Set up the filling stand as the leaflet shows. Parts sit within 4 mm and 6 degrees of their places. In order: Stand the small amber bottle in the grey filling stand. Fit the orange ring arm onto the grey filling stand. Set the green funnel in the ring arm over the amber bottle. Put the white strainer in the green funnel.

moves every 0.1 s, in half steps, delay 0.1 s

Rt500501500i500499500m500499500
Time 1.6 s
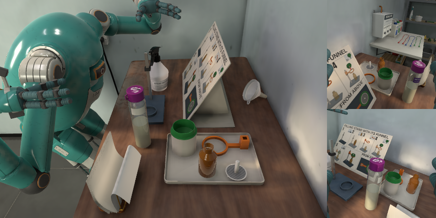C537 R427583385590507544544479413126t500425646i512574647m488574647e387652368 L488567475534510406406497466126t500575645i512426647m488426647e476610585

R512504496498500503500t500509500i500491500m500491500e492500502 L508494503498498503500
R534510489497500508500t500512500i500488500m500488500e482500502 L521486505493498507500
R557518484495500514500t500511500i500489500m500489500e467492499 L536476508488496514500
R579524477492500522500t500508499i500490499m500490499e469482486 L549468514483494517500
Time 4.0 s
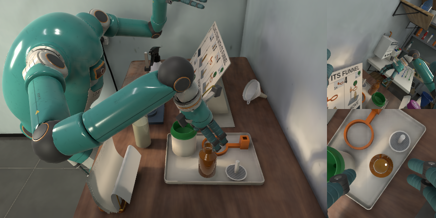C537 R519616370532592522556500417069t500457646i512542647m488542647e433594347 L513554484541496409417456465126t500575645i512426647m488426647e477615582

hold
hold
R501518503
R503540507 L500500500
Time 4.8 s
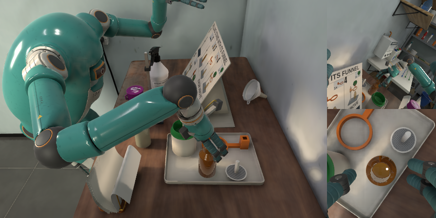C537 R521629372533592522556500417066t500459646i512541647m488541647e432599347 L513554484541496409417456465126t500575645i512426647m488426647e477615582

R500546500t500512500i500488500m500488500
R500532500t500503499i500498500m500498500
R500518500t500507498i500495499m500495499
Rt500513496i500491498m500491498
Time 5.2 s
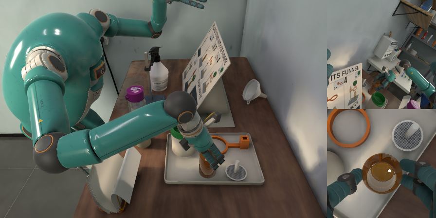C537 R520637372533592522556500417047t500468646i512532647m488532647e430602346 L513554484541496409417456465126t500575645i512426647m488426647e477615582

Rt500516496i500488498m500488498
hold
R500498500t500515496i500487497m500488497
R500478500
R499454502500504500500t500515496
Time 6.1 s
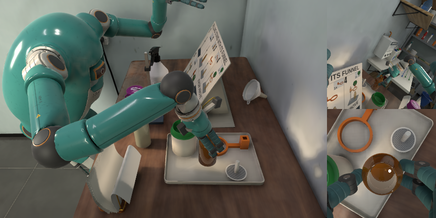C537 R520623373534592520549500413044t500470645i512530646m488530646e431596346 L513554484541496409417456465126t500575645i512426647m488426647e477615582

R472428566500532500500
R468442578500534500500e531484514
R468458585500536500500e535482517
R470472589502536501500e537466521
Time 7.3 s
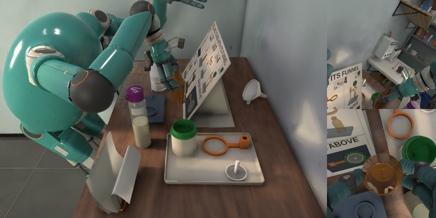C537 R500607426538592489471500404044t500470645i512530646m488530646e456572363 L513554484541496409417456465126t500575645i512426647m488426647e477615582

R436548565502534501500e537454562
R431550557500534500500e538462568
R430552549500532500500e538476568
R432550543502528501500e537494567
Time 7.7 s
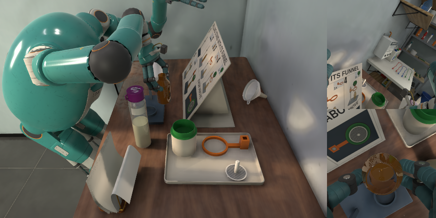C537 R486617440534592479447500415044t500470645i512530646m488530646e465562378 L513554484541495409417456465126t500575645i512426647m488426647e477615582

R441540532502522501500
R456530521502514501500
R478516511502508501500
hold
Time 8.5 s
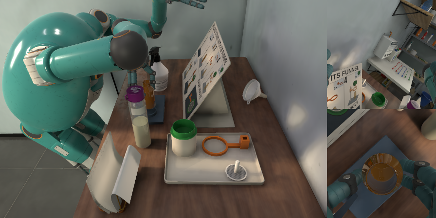C537 R473627447529592474433500426044t500470645i512530646m488530646e473563391 L513554484541496409417456465126t500575645i512426647m488426647e477615582

R496526499502500501500
R497524498
R498522499
R500520500t500511497i500491498m500491498
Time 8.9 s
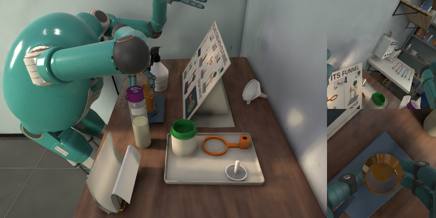C537 R472632447529592475433500426044t500470645i512530646m488530646e474566391 L513554484541496409417456465126t500575645i512426647m488426647e477615582

R500514500t500504499i500497499m500497499
R500506500t500499500i500501500m500501500
R500502500t500498500i500502500m500502500
Rt500497500i500503500m500503500
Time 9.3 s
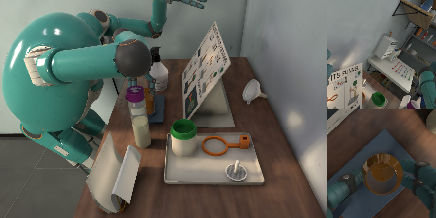C537 R472635447529592475433500426046t500468645i512531646m488531646e474568391 L513554484541496409417456465126t500575645i512426647m488426647e477615582

Rt500496500i500504500m500504500
Rt500492500i500507500m500507500
Rt500494500
Ri500504500
R500496500
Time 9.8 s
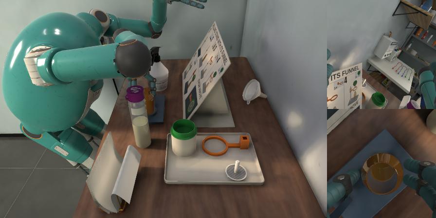C537 R472635447529592475433500426060t500461645i512538646m488537646e474569391 L513554484541496409417456465126t500575645i512426647m488426647e477615582

R500478500
R500452500t500504500i500496500m500496500
R500424500t500505500i500495500m500495500e480442494
R504406498e465414488
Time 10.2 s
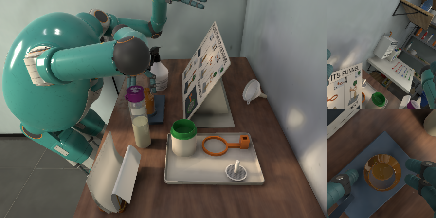C537 R472630447529592475433500426061t500461645i512539646m488539646e473565390 L513554484541496409417456465126t500575645i512426647m488426647e477615582

R512400489500496500500t500505500i500495500m500495500e455420477
R522402479500494500500t500505500i500495500m500495500e456448462
R539414464500490500500t500501500i500499500m500499500e458474449
R554434450500486500500t500507499i500494499m500495499e450482441
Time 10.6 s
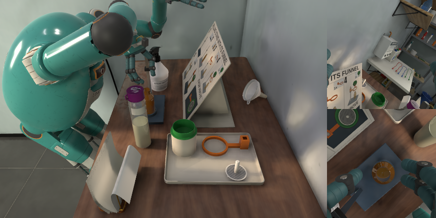C537 R475609445530592476435501424049t500467645i512533646m488533646e464550385 L513554484541495409417456465126t500575645i512426647m488426647e477615582

R565460438500484500500t500501500i500498500m500498500e448492438
R572484431500484500500t500507499i500495499m500495499e455514435
R573508426500482500500t500499501i500501501m500500501e462530439
R573522426498480499500t500498501
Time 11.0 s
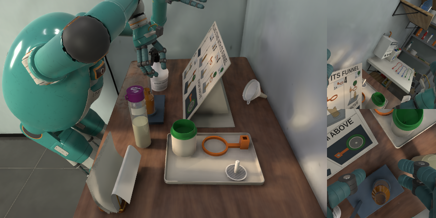C537 R488599432531593480444501417042t500471645i512529646m488529646e454549371 L513554484541496409417456465126t500575645i512426647m488426647e477615582

R569532428498480499500
R566540429499480497500
R563546429499480497500
R564550432499478497500
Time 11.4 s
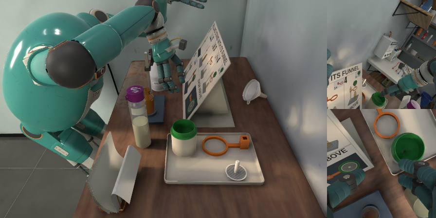C537 R504605416534593484457501410044t500469646i512530647m488530647e447557361 L513554484541496409417456465126t500575645i512426647m488426647e477615582

R566552439499478497500
R569554446499480497500
R576556460499480497500
R583556475498480496500
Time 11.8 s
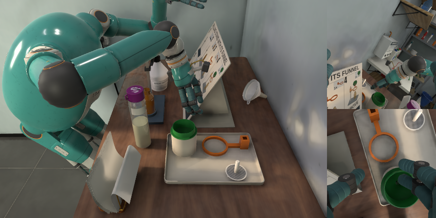C537 R518617403538592490472501404045t500469646i512530647m488530647e444565356 L513554484541496409417456465126t500575645i512426647m488426647e477615582

R588554485498482496500
R589552491499484497500
R585550493499484497500
R578546493498486496500
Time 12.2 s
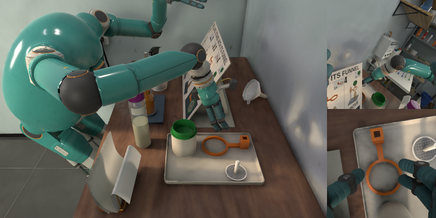C537 R538629398540592495485501401045t500469646i512530647m488530647e452572360 L513554484541496409417456465126t500575645i512426647m488426647e477615582

R567538495499490497500
R552530499499492497500
R527518499
hold
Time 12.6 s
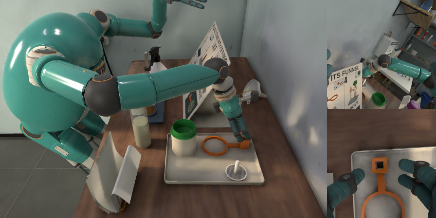C537 R552638397541591498494500400045t500469646i512530647m488530647e460579367 L513554484541496409417456465126t500575645i512426647m488426647e477615582

hold
hold
hold
hold
R504520505e504502505
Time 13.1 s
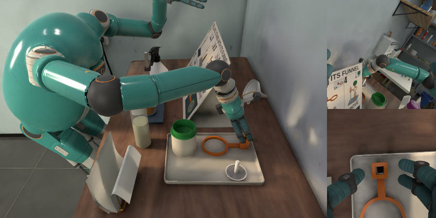C537 R553638397542591498494500400045t500469646i512530647m488530647e461579367 L513554484541496409417456465126t500575645i512426647m488426647e477615582

R507540507t500505500i500495500m500495500
R504544505t500513500i500487500m500488500
R500536500m500488500
R500520500
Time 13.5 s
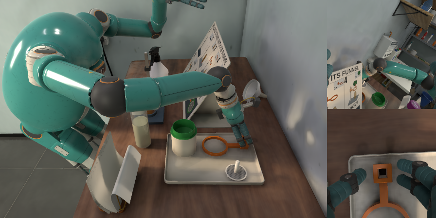C537 R554645398542591497494500400036t500473646i512526647m488526647e462582368 L513554484541496409417456465126t500575645i512426647m488426647e477615582

Rt500506498i500494498m500494498
Rt500513494i500490496m500490496
Rt500521491i500484494m500484494
R500498500t500521490
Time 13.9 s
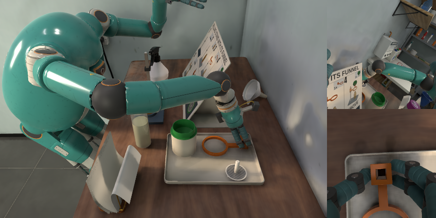C537 R554647398542591498494500400022t500480645i512519647m488519646e462583368 L513554484541496409417456465126t500575645i512426647m488426647e477615582

R500478500t500521491i500484494m500484494
R501452498
R507426493500496500500
R510410490500492500500
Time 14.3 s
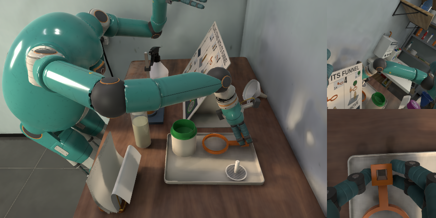C537 R554643397542591497494500400021t500481645i512519646m488519646e462581368 L513554484541496409417456465126t500575645i512426647m488426647e477615582

R496400495500484500500
R477398506502474501500
R459402518502468501500
R446408529500466500500
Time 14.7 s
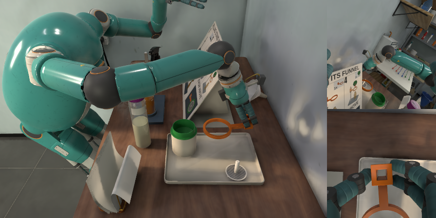C537 R553622397542591503507500400021t500481645i512519646m488519646e459573366 L513554484541496409417456465126t500575645i512426647m488426647e477615582

R439418536500466500500e464462478
R433428541500464500500
R430436544499462502500
R429442546501462503500
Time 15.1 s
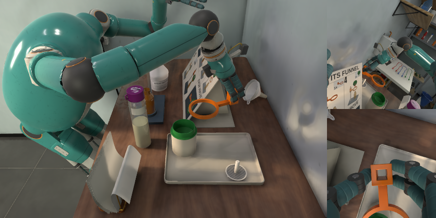C537 R540603405541590514532500405021t500481645i512519646m488519646e452565361 L513554484541496409417456465126t500575645i512426647m488426647e477615581

R430450549502462501500
R430456552502462501500
R429460553502462501500
R430464556500462500500
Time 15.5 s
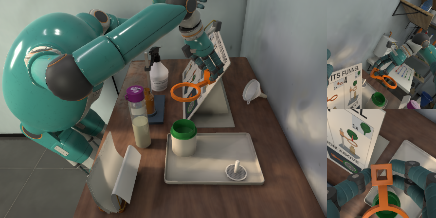C537 R524592416535590525558500419021t500481645i512519646m488519646e446562359 L513554484541496409417456465126t500575645i512426647m488426647e477615581

R430468559500462500500e493486500
R431472562501460503500e495480504
R431478564501462503500e506488509
R431482569502462501500e511490512
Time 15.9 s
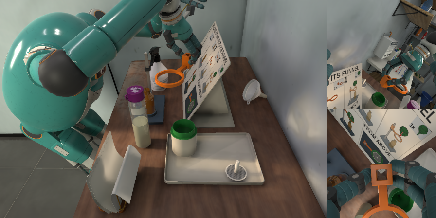C537 R508585429526591533579500439021t500481645i512519646m488519646e444558358 L513554484541496409417456465126t500575645i512426647m488426647e477615582

R428486572500462500500
R428488576500462500500
R432494582501464503500
R434500585502466501500
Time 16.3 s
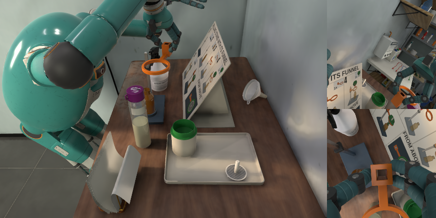C537 R492582445516591539593499464021t500481645i512519646m488519646e448556362 L513554484541496409417456465126t500575645i512426647m488426647e477615582

R438506586500468500500
R443510582500472500500e538490543
R457512570502478501500e532490542
R471512553502484501500e525494534
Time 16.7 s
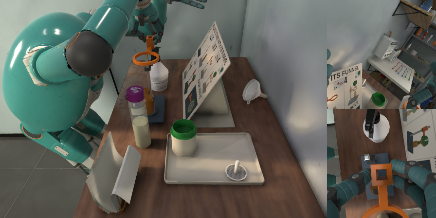C537 R478583463506591541599499488021t500481645i512519646m488519646e456554371 L513554484541496409417456465126t500575645i512426647m488426647e477615582

R483508527
R494502508500498500500
hold
hold
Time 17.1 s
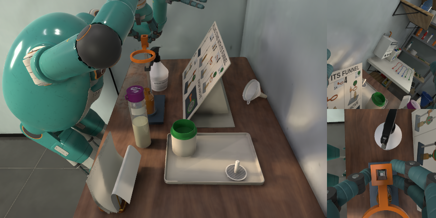C537 R474584471502591542600500495021t500481645i512519646m488519646e460553375 L513554484541496409417456465126t500575645i512426647m488426647e477615582

R501510496498500499500
R499520494
R499524494497502498500
R499524494
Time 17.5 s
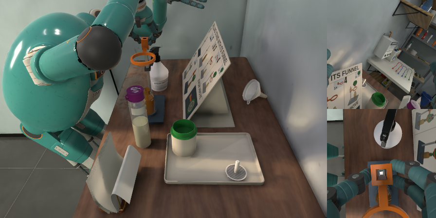C537 R474587470503591541600499495021t500481645i512519646m488519646e460554375 L513554484541496409417456465126t500575645i512426647m488426647e477615582

R499526497
R500530500
R500540500
R501546498
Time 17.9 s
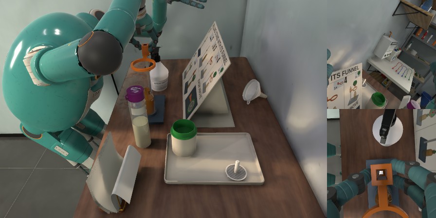C537 R473593469504591540600498495021t500481645i512519646m488519646e460557374 L513554484541496409417456465126t500575645i512426647m488426647e477615582

R501548498
R501546498e500514493
R501538498
R501524498499500497500
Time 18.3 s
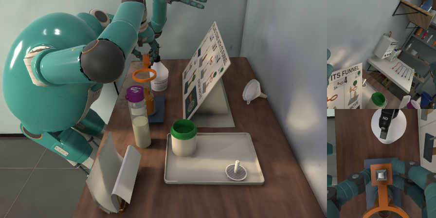C537 R473604469504591540600499495021t500481645i512519646m488519646e461561372 L513554484541496409417456465126t500575645i512426647m488426647e477615582

R501512498
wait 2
Rt500515494i500488496m500488496
Rt500505499i500496499m500496499
Rt500499500i500501500m500501500
Rt500498500i500502500m500502500
Rt500497500i500503500m500503500
Rt500497500i500504500m500504500
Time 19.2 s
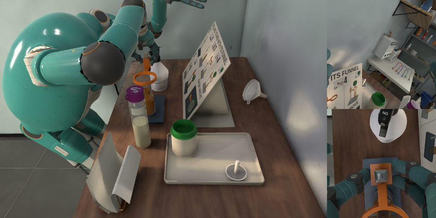C537 R473606469505591540600497495024t500479645i512520647m488520646e461562372 L513554484541496409417456465126t500575645i512426647m488426647e477615582

R502498501t500494500i500506500m500506500
hold
hold
R498474499t500497500i500504500m500503500
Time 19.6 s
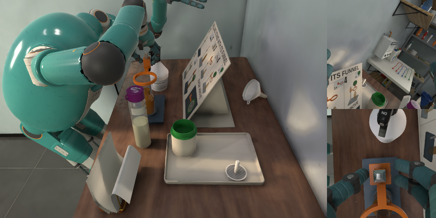C537 R474606469505591540600497495035t500474645i512525647m488525646e461562372 L513554484541496409417456465126t500575645i512426647m488426647e477615582

R499448497500502500500t500489500i500511500m500511500
R505436489499506502500t500481500i500519500m500519500
R513434477498510503500t500478500i500522500m500523500
R528444449496520502500t500484500e469476478
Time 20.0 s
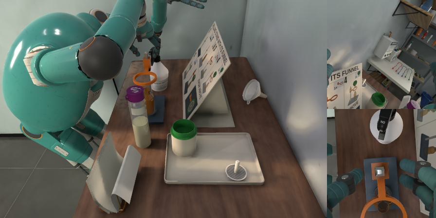C537 R474597468505592540600498493055t500464646i512535647m488535647e460558372 L513554484541496409417456465126t500575645i512426647m488426647e477615582

R539460422495530504500e457484463
R541480412494536505500e455496457
R539500415494538505500m500501500e458502462
R539514420495538504500
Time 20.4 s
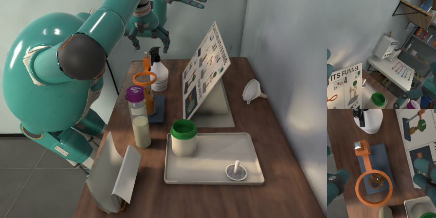C537 R481588453510593535596500472086t500448646i512551647m488551647e451555365 L513554484541496409417456465126t500575645i512426647m488426647e477615582

R535520425496538502500
R532526425494538501500
R530532428494538501500
R529536433497538501500
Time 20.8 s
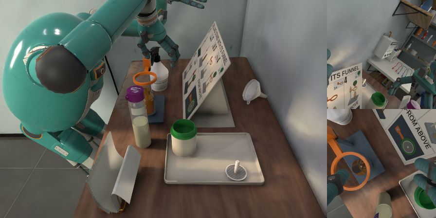C537 R489592436517594528584501446087t500448646i512551647m488551647e443558358 L513554484541496409417456465126t500575645i512426647m488426647e477615582

R528538434498538499500
R527542433498538499500
R527546433498538499500
R527552433499538497500
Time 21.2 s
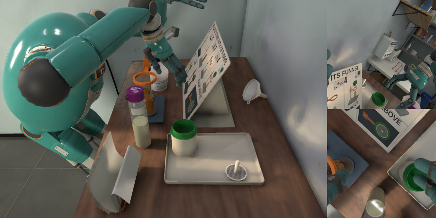C537 R496600421524595521565500424087t500448646i512551647m488551647e435561352 L513554484541496409417456465126t500575645i512426647m488426647e477615582

R527558433499538497500e466510482
R523564431499536497500
R521566434501534496500
R513560446501528496500
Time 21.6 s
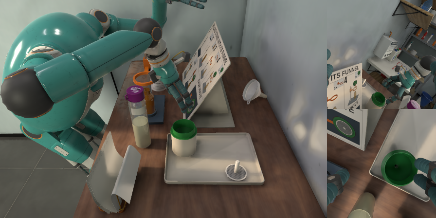C537 R502613406530594513541500409087t500448646i512551647m488551647e429564348 L513554484541496409417456465126t500575645i512426647m488426647e477615582

R506548463502518497500
R503526482501508498500
hold
hold
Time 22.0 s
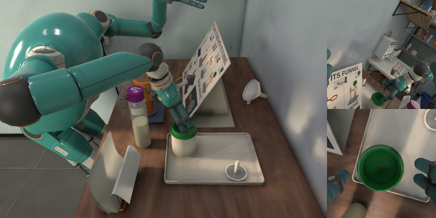C537 R504623397534594510527500404087t500448646i512551647m488551647e424567346 L513554484541496409417456465126t500575645i512426647m488426647e477615582

hold
hold
R502518504
R503536507498502499500t500505500i500496500m500496500
R501538506t500513500i500488500m500488500
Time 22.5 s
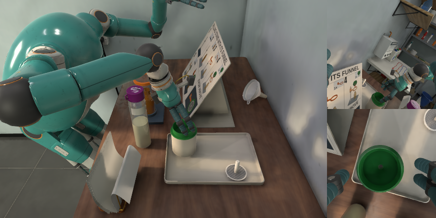C537 R504624397534593510527500404087t500448646i512551647m488551647e425567346 L513554484541496409417456465126t500575645i512426647m488426647e477615582

R501530503t500512500m500488500
R500518500i500490500m500489500
Rt500492500m500500499
Rt500496500i500498500m500498500
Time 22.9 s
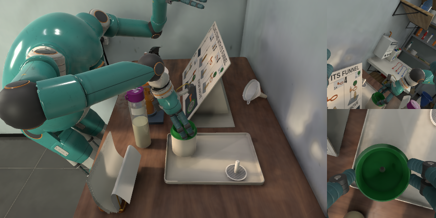C537 R504631398535593509526499403067t500458646i512541647m488542647e426569346 L513554484541496409417456465126t500575645i512426647m488426647e477615582

Rt500503500i500497500m500496500
R500496500t500512499i500491499m500490499
R500478500m500490499
R500454500t500511499i500489499m500489499
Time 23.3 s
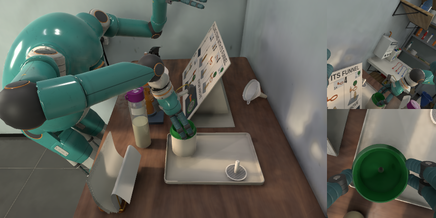C537 R504631398535593509526499403066t500456646i512538647m488539646e426569346 L513554484541496409417456465126t500575645i512426647m488426647e477615582

R500426500t500511499m500489499
R499408504
R491404516502498501500e500472507
R480406530
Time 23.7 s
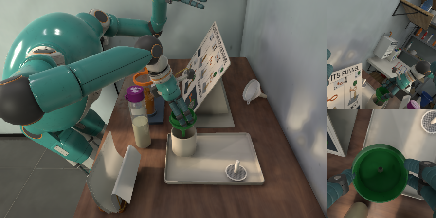C537 R504616398535593508526499403065t500456646i512537647m488539647e425566347 L513554484541496409417456465126t500575645i512426647m488426647e477615582

R469414544500498500500
R463426557
R457434563500498500500
R453438567
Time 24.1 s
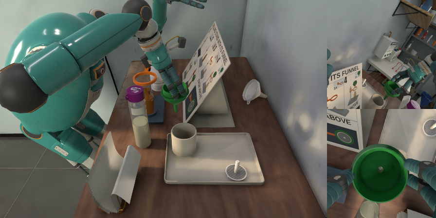C537 R498597407535593509527500404065t500456646i512537647m488539647e428560349 L513554484541496409417456465126t500575645i512426647m488426647e477615582

R450446572500498500500
R449456577500496500500
R447468580e533464533
R446480582502498501500
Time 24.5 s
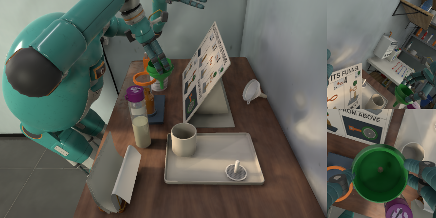C537 R487585423535593510529499404065t500456646i512537647m488539647e434554354 L513554484541496409417456465126t500575645i512426647m488426647e477615581

R448498583502498501500
R453512582
R465518565502498501500
R474518545
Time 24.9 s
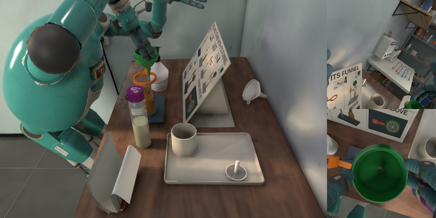C537 R476584441535593510530499405065t500456646i512537647m488539647e443547363 L513554484541496409417456465126t500575645i512426647m488426647e477615582

R485510521
hold
R500500500
hold
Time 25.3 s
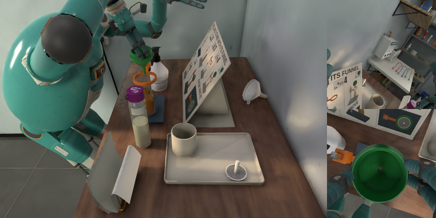C537 R472587447535593511531500405065t500456646i512537647m488539647e447546367 L513554484541496409417456465126t500575645i512426647m488426647e477615582

R501504498
R502524497497500501500
R503544492496500502500
R503556492496500502500e505516493
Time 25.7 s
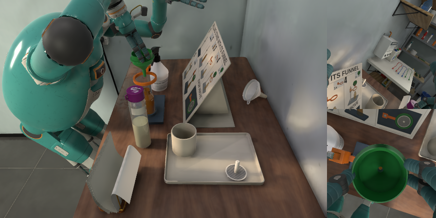C537 R472590447534594510531499405065t500456646i512537647m488539647e448547367 L513554484541496409417456465126t500575645i512426647m488426647e477615582

R502562494e505516493
R499554497499500502500
R498542499
R500534500
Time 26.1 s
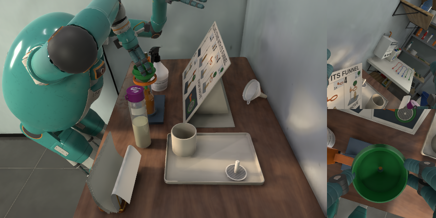C537 R472602446533594509531498405065t500456646i512537647m488539647e449550366 L513554484541496409417456465126t500575645i512426647m488426647e477615582

R500530500t500509499i500493499m500492499
R500518500t500503500i500498500m500497500
R500508500t500499500i500501500m500501500
Rt500498500i500502500m500502500
